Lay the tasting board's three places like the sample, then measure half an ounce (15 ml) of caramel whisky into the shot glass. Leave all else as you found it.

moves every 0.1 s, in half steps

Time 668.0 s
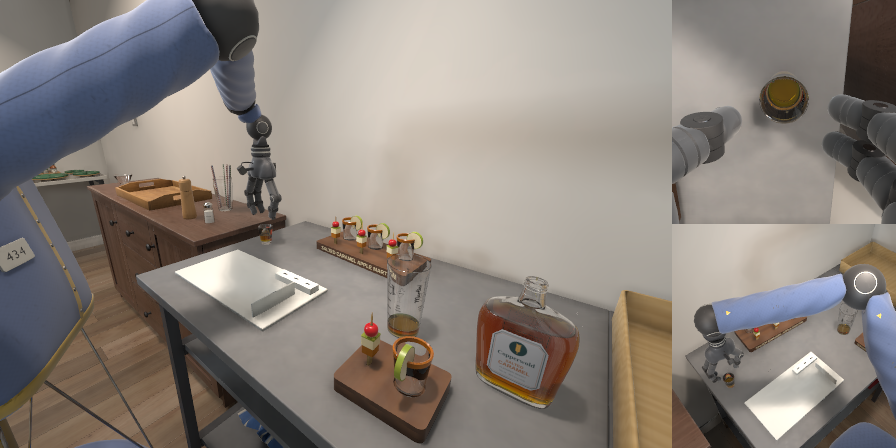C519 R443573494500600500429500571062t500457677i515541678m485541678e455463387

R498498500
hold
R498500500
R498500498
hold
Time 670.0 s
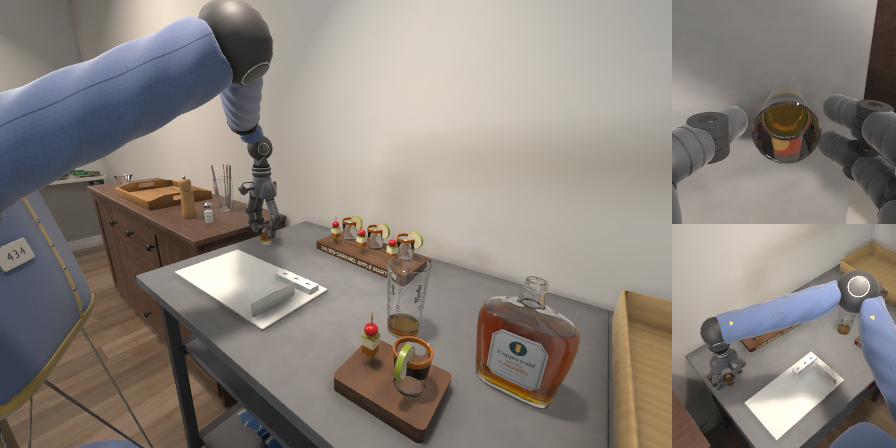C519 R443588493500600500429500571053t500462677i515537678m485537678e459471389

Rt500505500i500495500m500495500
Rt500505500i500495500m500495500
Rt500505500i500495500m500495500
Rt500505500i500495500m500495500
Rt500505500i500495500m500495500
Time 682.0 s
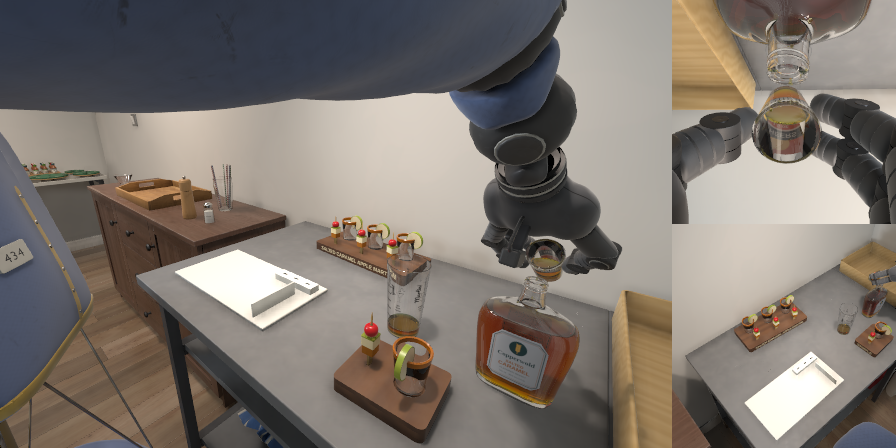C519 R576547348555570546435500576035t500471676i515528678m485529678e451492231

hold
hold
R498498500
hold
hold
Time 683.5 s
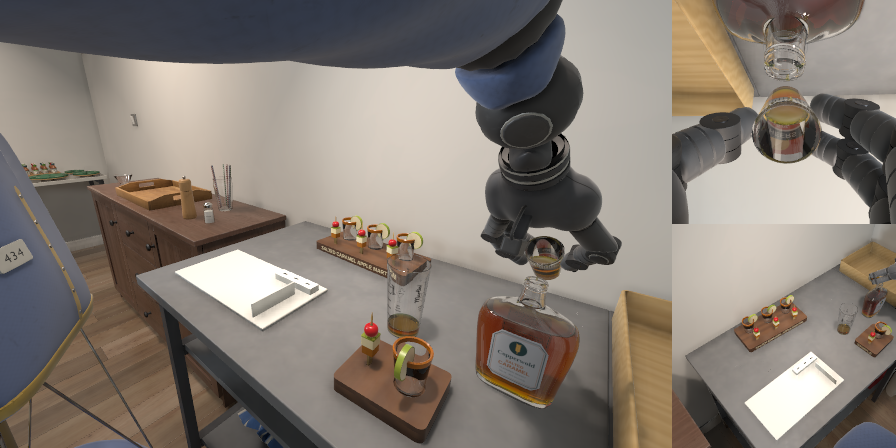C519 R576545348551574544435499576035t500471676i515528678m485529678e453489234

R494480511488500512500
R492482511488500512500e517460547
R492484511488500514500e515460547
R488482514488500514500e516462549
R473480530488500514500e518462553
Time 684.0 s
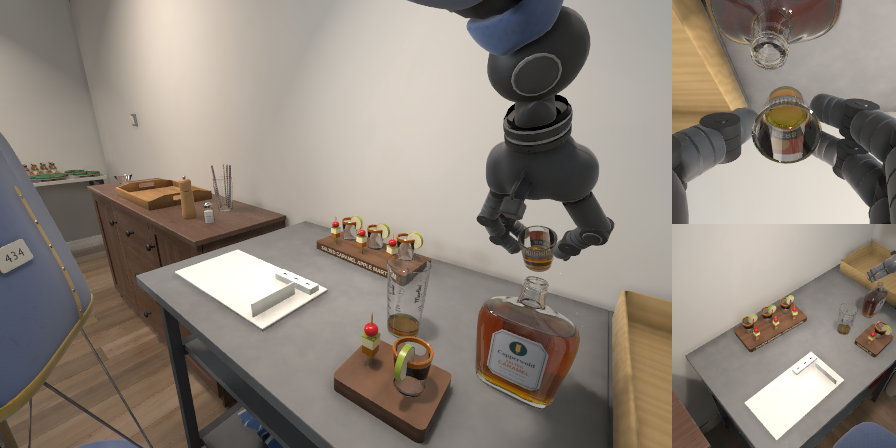C519 R574542351541584536435499576035t500471676i515528678m485528678e456478245

R458480548488500514500e517458559
R441482568486500514500e516456565
R427488578485498516500e517456572
R422492581485498516500e516458576
R424492581485500516500e516460579
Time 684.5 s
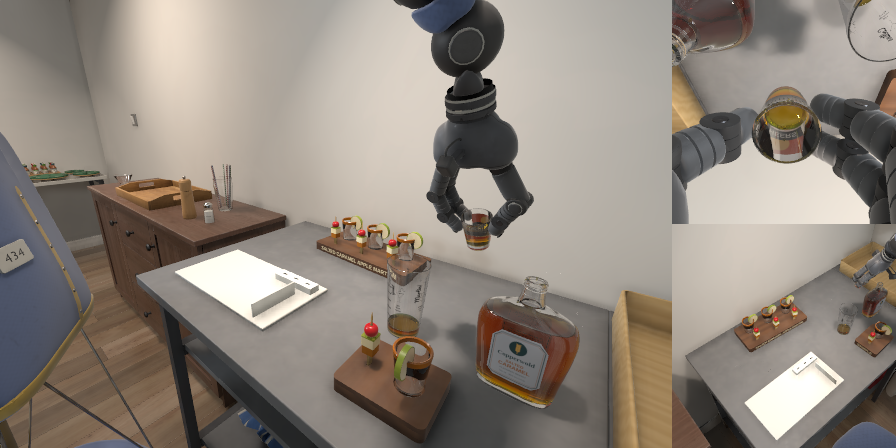C519 R557540369530592526435500576035t500471676i515528678m485528678e460466261

R424492581485500516500e517462584
R422492581485498518500e516464588
R422492581485498518500e514466591
R422494583485500518500e502454600
R422496583485500516500e492444604
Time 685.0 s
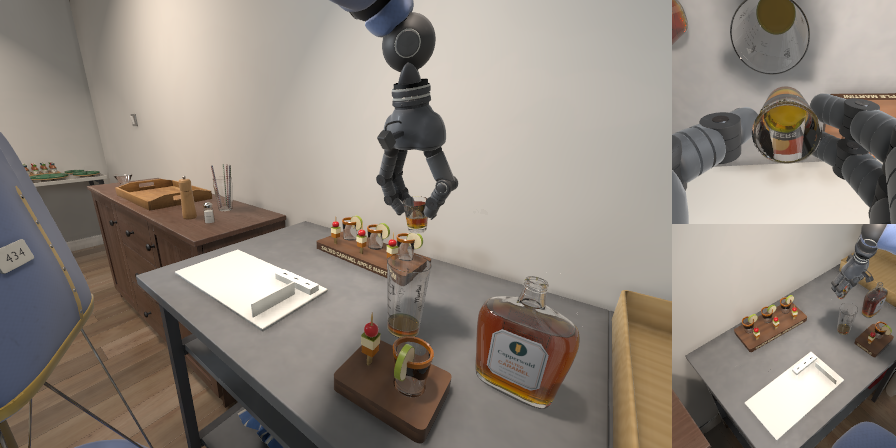C519 R538539389516598513435500576035t500471676i515528678m485529678e462455284

R422496581485498516500e496454605
R424498581485498518500e491460608
R427506579487500518500e486462611
R424510581488500514500e490474602
R424512581490498511500e501492585
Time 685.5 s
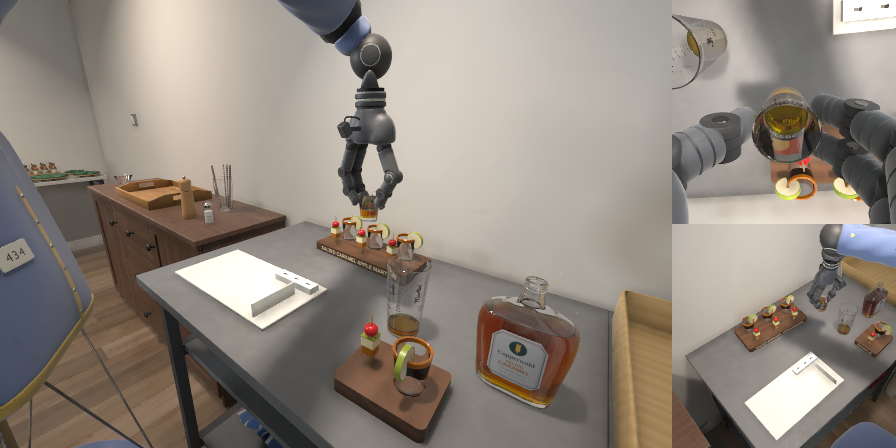C519 R518540410503600501434501575035t500471676i515528678m485528678e458443311

R422516583495498507500e507504568
R422522583e510510554
R420528582500498502500e513514549
R420532584e512516551
R422534583502498500500e514518553
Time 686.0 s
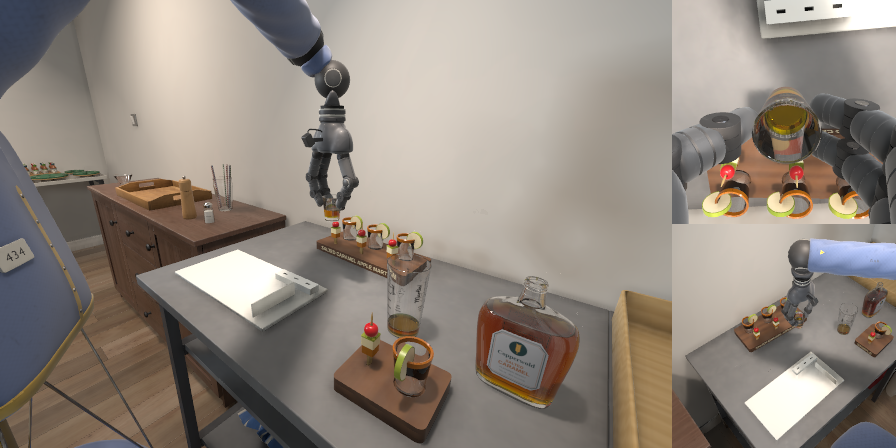C519 R498548432500600499433501574035t500471676i515528678m485529678e459444327

R422538583502498500500e514522555
R424536583502498500500e513522561
R424538581502498500500e510524564
R424538581502496500500e508524566
R422536581e505526572
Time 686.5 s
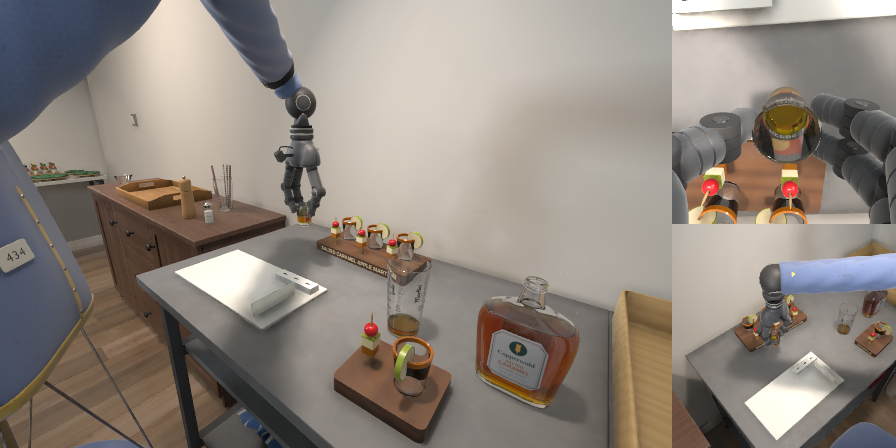C519 R479559454501600500431501573035t500471676i515528678m485528678e461449344

R422538583e504526576
R424538581502498502500e500526577
R424538583
R424538583502498500500
R422538581
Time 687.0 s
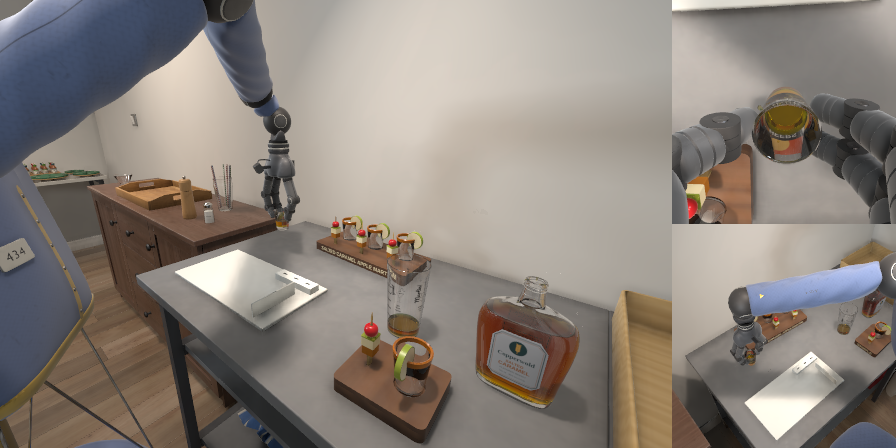C519 R459569475500600500430500572035t500471676i515528678m485528678e460455365

R423538579500498500500e483528584
R429536576500498500500e477526581
R436534569502498500500e480528574
R451538551502498500500
R469542531
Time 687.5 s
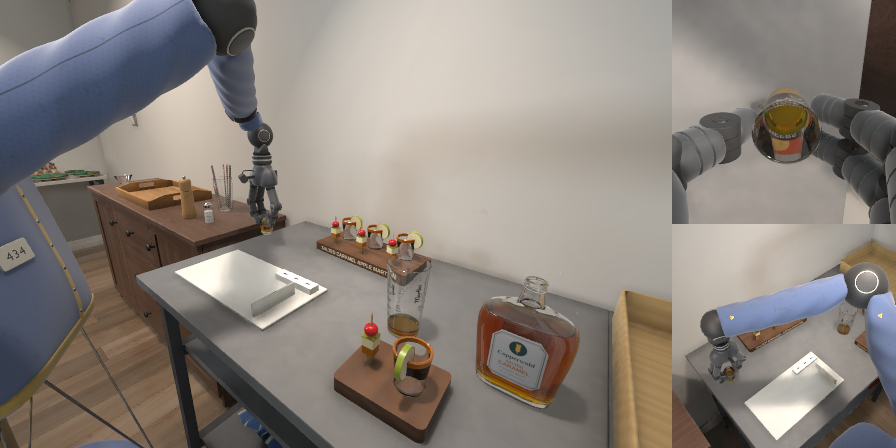C519 R444580492500600499429501571035t500471676i515528678m485528678e454461385

R486542514
R495536503
R498526498
R498518498t500507498i500495499m500494499
R498508500t500502500i500498500m500498500
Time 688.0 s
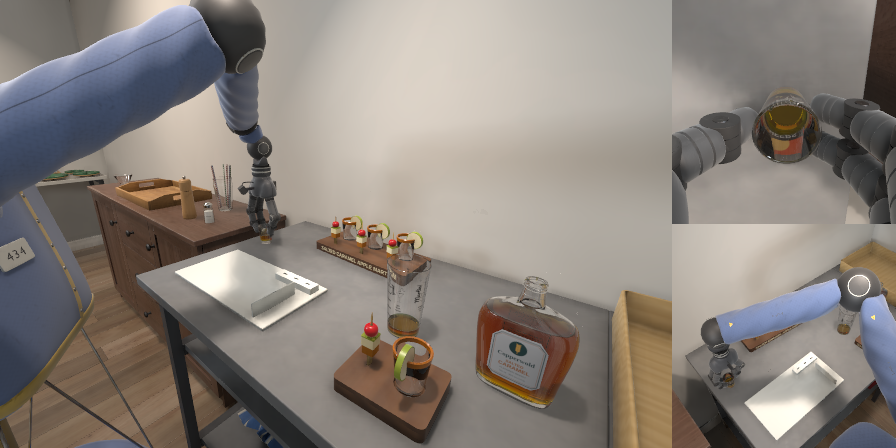C519 R443588493500600500429500571036t500471676i515528678m485529678e457467389

Rt500499500i500501500m500501500
R498498500t500498500i500502500m500502500
Rt500497500i500504500m500504500
Rt500496500i500504500m500504500
Rt500489500i500511500m500511500
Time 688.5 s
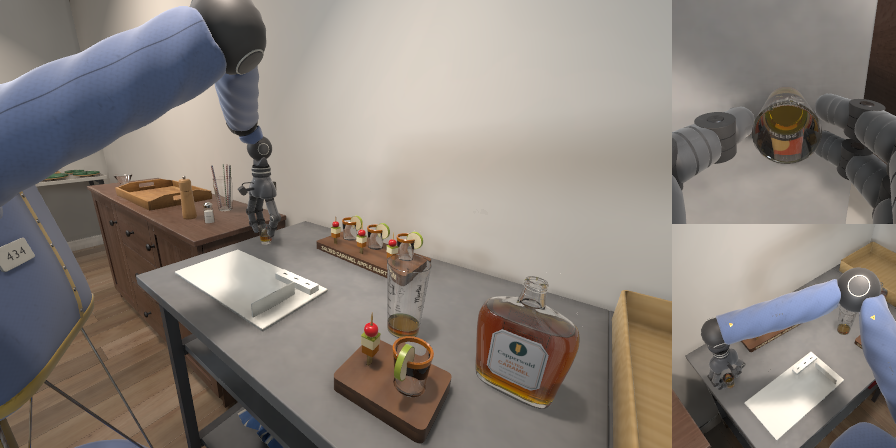C519 R443588493500600500429500571045t500466677i515533678m485533678e457468389

hold
hold
hold
hold
hold
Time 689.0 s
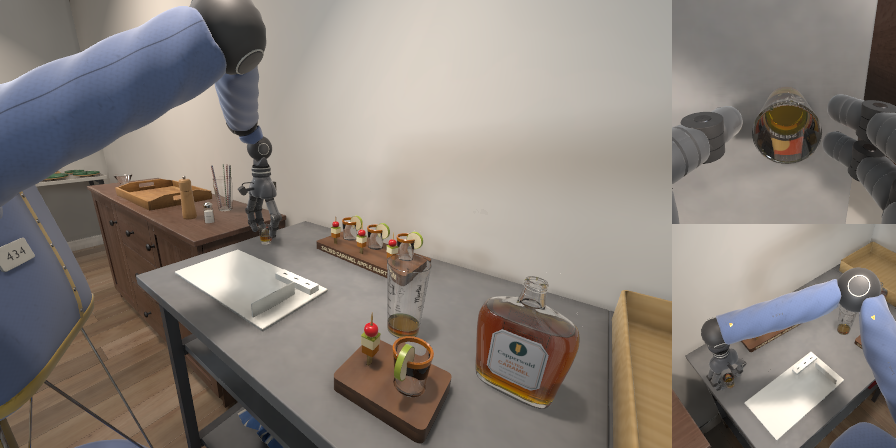C519 R443588493500600500429500571062t500457677i515541678m485542678e457468389

R498470500
R498442500e483468491
R498418500e476456486
R498412500e472456487
R498408500e472456487
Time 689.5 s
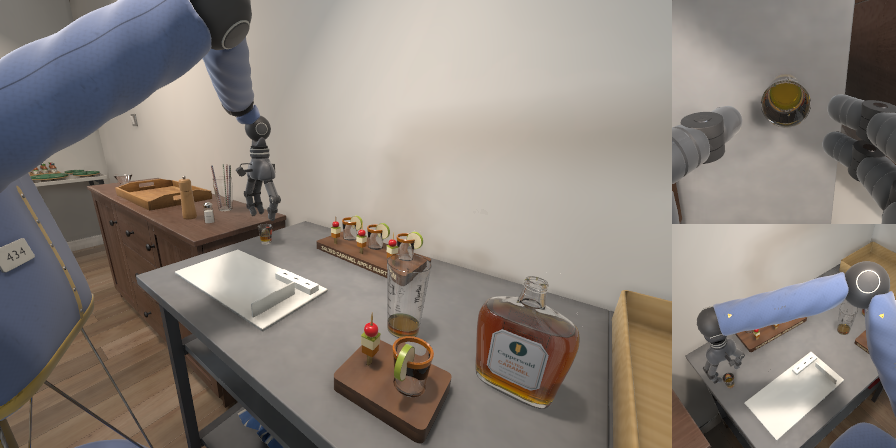C519 R443571493500600500429500571062t500457677i515541678m485542678e452459386

R498410500e469456489
R498420500
R498438500
R498464502
R498486502
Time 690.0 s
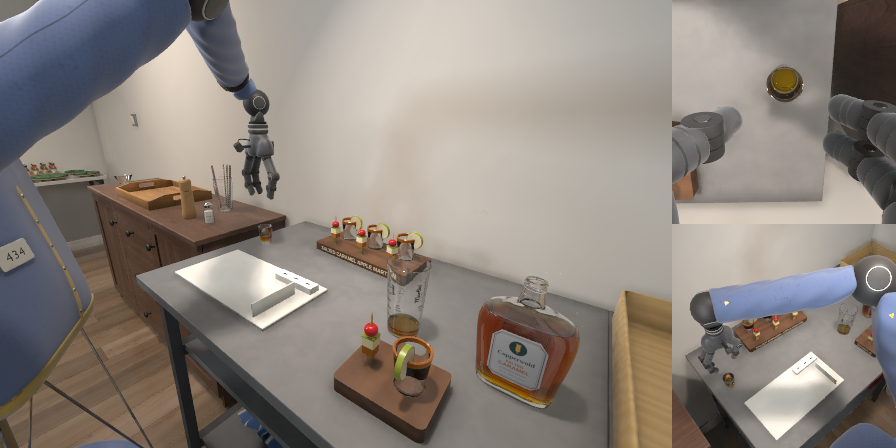C519 R443556493500600500429500571062t500457677i515541678m485542678e446450383

R498498500
hold
hold
hold
hold
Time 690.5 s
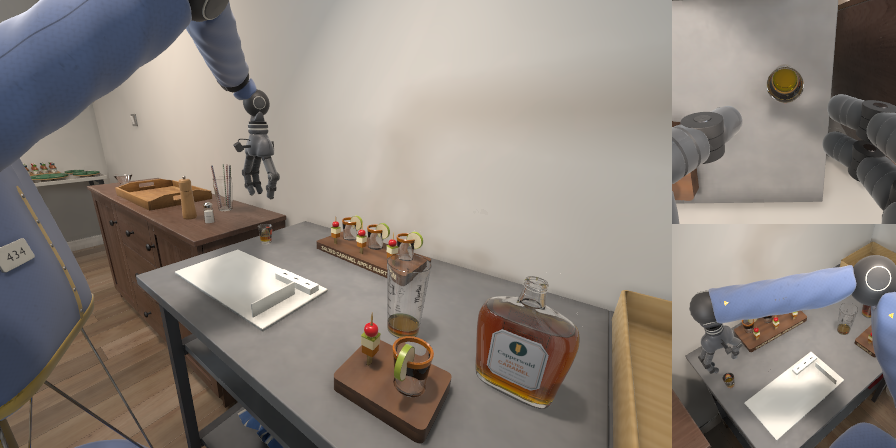C519 R443556493500600500429500571062t500457677i515541678m485542678e446450383

hold
hold
hold
hold
hold
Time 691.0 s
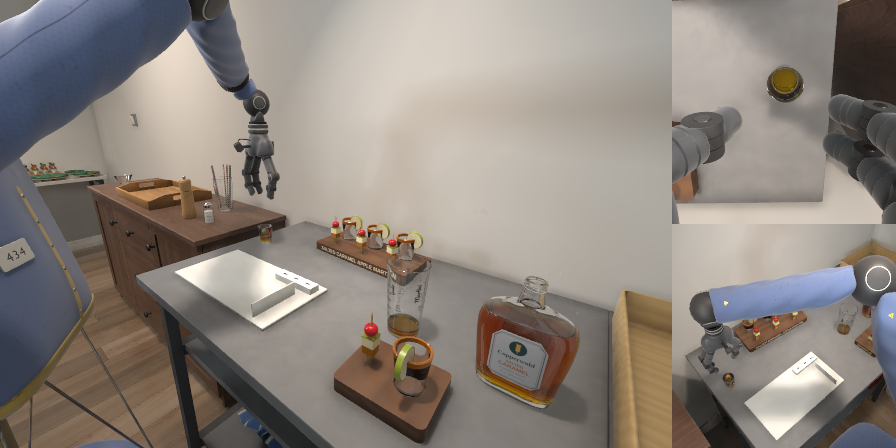C519 R443556493500600500429500571062t500457677i515541678m485542678e446450383

hold
hold
hold
hold
hold
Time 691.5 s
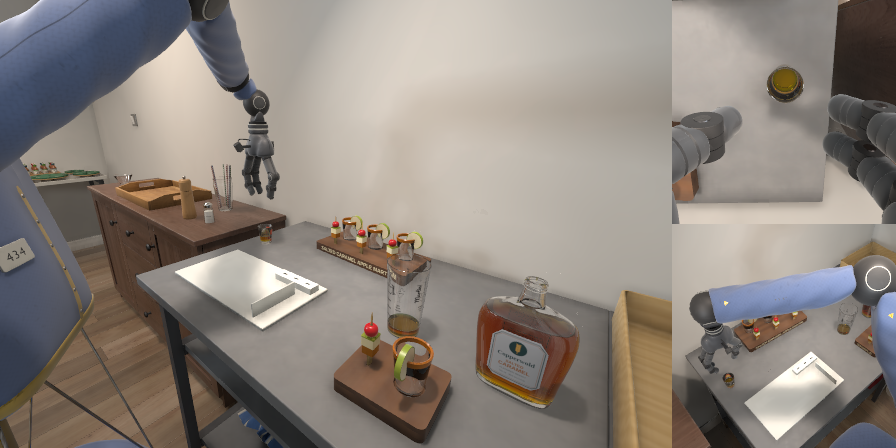C519 R443556493500600500429500571062t500457677i515541678m485542678e446450383

done
